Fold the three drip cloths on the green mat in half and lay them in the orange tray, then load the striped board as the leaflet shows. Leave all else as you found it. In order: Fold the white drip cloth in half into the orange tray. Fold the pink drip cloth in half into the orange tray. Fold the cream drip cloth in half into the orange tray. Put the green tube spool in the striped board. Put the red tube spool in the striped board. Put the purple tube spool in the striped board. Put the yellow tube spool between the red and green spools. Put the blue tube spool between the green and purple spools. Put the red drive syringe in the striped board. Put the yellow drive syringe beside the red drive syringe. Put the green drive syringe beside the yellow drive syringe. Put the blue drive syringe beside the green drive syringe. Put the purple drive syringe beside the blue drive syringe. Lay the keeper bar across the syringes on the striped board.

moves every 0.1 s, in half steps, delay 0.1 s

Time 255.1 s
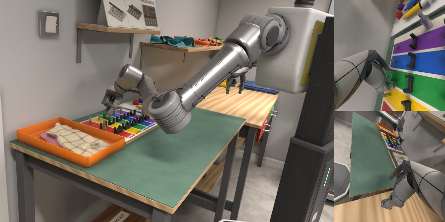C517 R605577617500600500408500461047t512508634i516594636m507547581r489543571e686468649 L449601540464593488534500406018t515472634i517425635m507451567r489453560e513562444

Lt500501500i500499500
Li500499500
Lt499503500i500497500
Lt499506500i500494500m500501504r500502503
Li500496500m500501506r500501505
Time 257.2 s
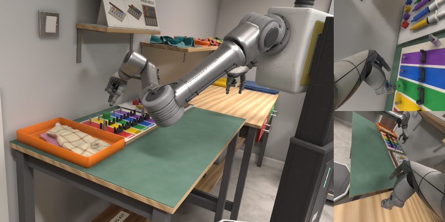C517 R605577617500600500408500461047t512508634i516594636m507547581r489543571e686468649 L452587548464593488534501406028t514480634i516418636m507453580r489457571e507559450

L528500577500504500500
L527500581500504500500
L529502586500504500500
L530502590500504500500
L530504590500504500500
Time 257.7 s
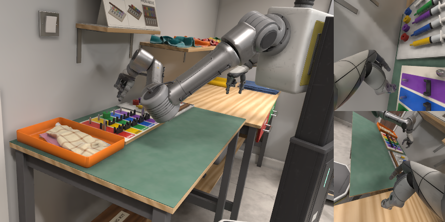C517 R605577617500600500408500461047t512508634i516594636m507547581r489543571e686467649 L459587568464593488531500405028t514480634i516418636m507453580r489457571e505563469

L528504590500504500500
L529504586502504500500
L529504584502506500500
L528506577
L526508573500504500500
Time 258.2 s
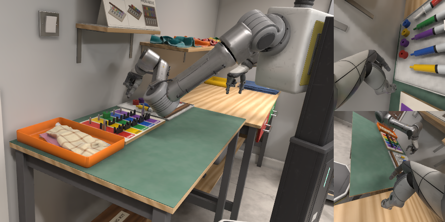C517 R605577617500600500408500461047t512508634i516594636m507547581r489543571e686467649 L466589592464593489528499404028t514480634i516418636m507453580r489457571e507564490

L527514569
L527518563502502500500
L524526555
L520534542
L512538523
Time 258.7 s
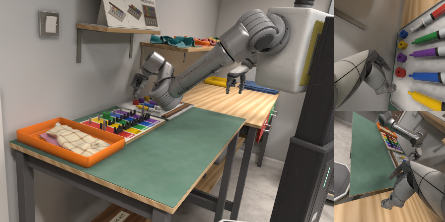C517 R605577617500600500408500461047t512508634i516594636m507547581r489543571e686467649 L473594609464593489526499403028t514480634i516418636m507453580r489457571e511564506

L505538507
L502536496
L500528496
L500518496
hold
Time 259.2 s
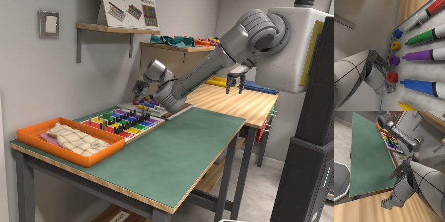C517 R605577617500600500408500461047t512508634i516594636m507547581r489543571e686467649 L474603613464593490526499403028t514480634i516418636m507453580r489457571e515566508

hold
hold
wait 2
L498498496
hold
hold
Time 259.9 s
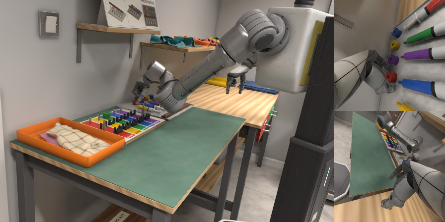C517 R605577617500600500408500461047t512508634i516594636m507547581r489543571e686468649 L474604613464593490526500403028t514480634i516418636m507453580r489457571e515566508

hold
Lt501497500i500504500
Lt501495500i500505500
Li500506500
Lt501496500i500506500
Lt501496500i500506500
Li500506500
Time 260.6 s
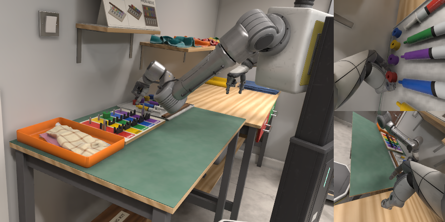C517 R605577617500600500408500461047t512508634i516594636m507547581r489543571e686467649 L474604612464593490526500403020t514475634i517425636m507453580r489457571e515566508

Lt500498500i500504499
Lt501493498i501509497m500500498r500499498
Lt501487497i502513496m500500496r500500497
Lt501485496i502513496r500500497
Lt501484497m500500497r500500497
Lt501485497i501513497m500500497r500500497
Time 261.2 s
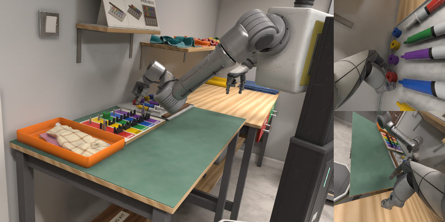C517 R605577617500600500408500461047t512508634i516594636m507547581r489543571e686468649 L474604612464593490526500403018t515474634i517428635m507453577r489457568e515566508

Lt501485497m500500497r500500497
Lt501486497m500500497r500499497
Lt501486497m500500497r500499497
L498490498t501486497i502514496m500500497r500499497
L498478496t501486497m500500497
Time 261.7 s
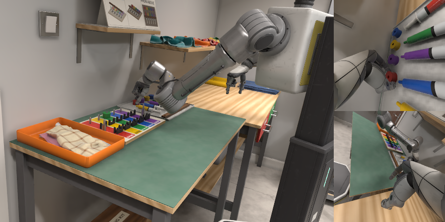C517 R605577617500600500408500461047t512508634i516594636m507547581r489543571e686467649 L474604612464593490526500403017t515473634i516428635m507453572r489456563e515566508

L500466496t501486497m500500497r500499498
L501460494t501486497m500499498e484486502
L497460488t501486497m500499498r500498499
L494464479t501486497m500499499
L488468464t501486497
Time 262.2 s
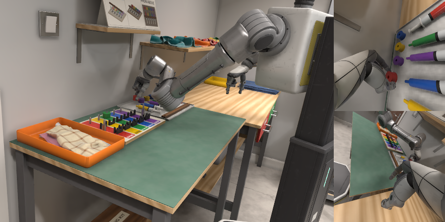C517 R605577617500600500408500461047t512508634i516594636m507547581r489543571e686468649 L474596612464593490526500403018t515474634i517428635m507452568r489454561e512564507

L480468447t501486497
L474470429t501486497
L467474412t501486497
L462480401t501486497
L459484397t501486497
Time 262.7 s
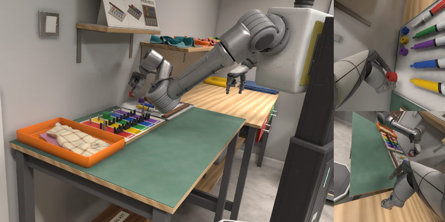C517 R605577617500600500408500461047t512508634i516594636m507547581r489543571e686468649 L469589597464593491526500403018t515474634i517428635m507452568r489453560e507564494

L461490399t501486497
L462496403t501486497
L464500406t501486497
L464500404t501486497
L464498404t501486497
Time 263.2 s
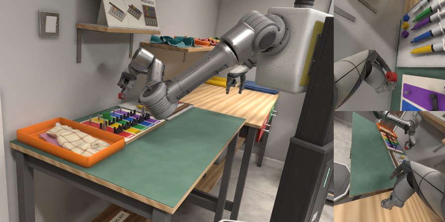C517 R605577617500600500408500461047t512508634i516594636m507547581r489543571e686468649 L459587573464593491526500403018t515474634i517428635m507452568r489453560e504562471

L464498404t501486497
L464500406t501486497
L466500408t501486497
L468500410t501486497
L469500414t501486497
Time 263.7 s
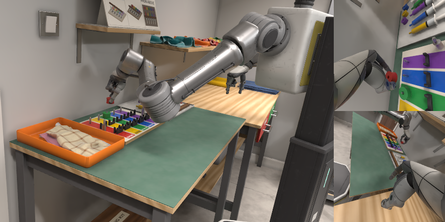C517 R605577617500600500408500461047t512508634i516594636m507547581r489543571e686468649 L449587549464593490526500403018t515474634i517428635m507452568r489453560e505556449

L471500418t501486497
L472498425t501485497
L475498431t501485497
L479500437t500485497
L482504446t500485496
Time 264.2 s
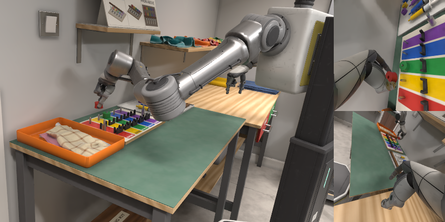C517 R605577617500600500408500461047t512508634i516594636m507547581r489543571e686468649 L442587529464593491526500403018t515474634i517428635m507452568r489453560e507549433

L483510454t500485496
L486516460t500485496
L489516469t500486497
L494510479t500486497
L499504490t500486497
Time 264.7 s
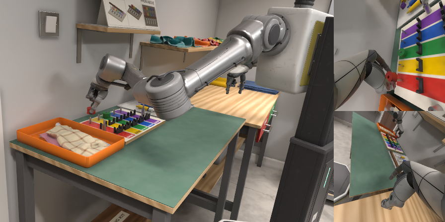C517 R604577617500600500408500461047t512508634i516594636m507547581r489543571e686468649 L437591517464593490526500403018t515474634i517428635m507452568r489453560e510545426

Lt500485497
Lt500485497
Lt500485497
Lt500485496
Lt500485496
L504498502t500485496
Lt500485497
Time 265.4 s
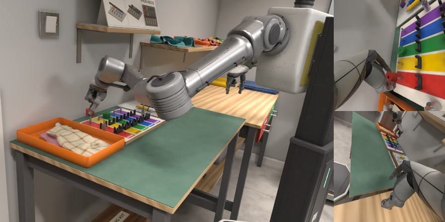C517 R604577617500600500408500461047t512508634i516594636m507547581r489543571e686468649 L437591516464593490526500403018t515474634i517428635m507452568r489453560e510545425

Lt500485497
Lt500485497
Lt500485496
Lt500485496
L502502498t500485496
L502508498t500485497
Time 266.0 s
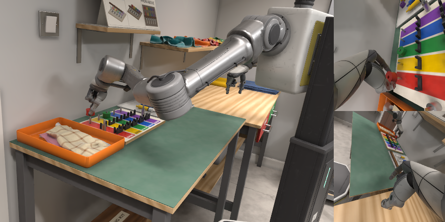C517 R604577617500600500408500461047t512508634i516594636m507547581r489543571e686468649 L437591517464593490526500403018t515474634i517428635m507452568r489453560e510545425

L502510500t500485497
L502510500t500485497i502513497
L502508500t500485496
L502508498t500485496
L502508498t500486496
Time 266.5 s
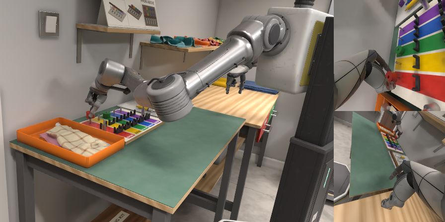C517 R604577617500600500408500461047t512508634i516594636m507547581r489543571e686468649 L437594517464593490526500403018t515473634i517427636m507452568r489453560e511547426

L502510498t499486496
L502510500t499486496
L502510500t499486497
L502510500t499486497
L502510498t499486497
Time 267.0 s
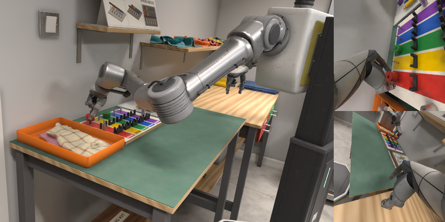C517 R604577617500600500408500461047t512508634i516594636m507547581r489543571e686468649 L437597517464593490526500403018t515473634i517427636m507452568r489453560e511548426

L502510498t500486496
L504510498t500486496
L504508500t500486496
L502508500t499486497
Lt500486497
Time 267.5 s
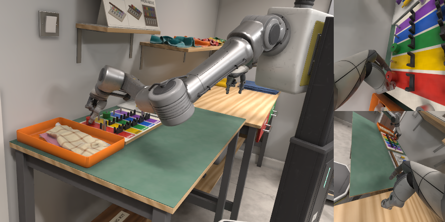C517 R604577617500600500408500461047t512508634i516594636m507547581r489543571e686468649 L437600517464593490526500403018t515473633i517427636m507452568r489453560e512550427

Lt500486497
Lt500486497
Lt500486497
Lt500489498i501510498
Lt500496499i500503499
Lt500501500i500499500
hold
Lt500501500i500499500
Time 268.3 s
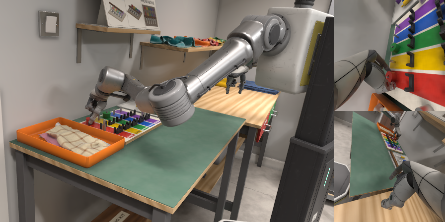C517 R604577617500600500408500461047t512508634i516594636m507547581r489543571e686468649 L437601517464593490526500403020t514475634i517427636m507452568r489453560e512550427

hold
Lt499503500i500497500
Lt499506500i500493500m500501504r500501503
Lm500501506r500503506
Lt500503500m500500506r500503507
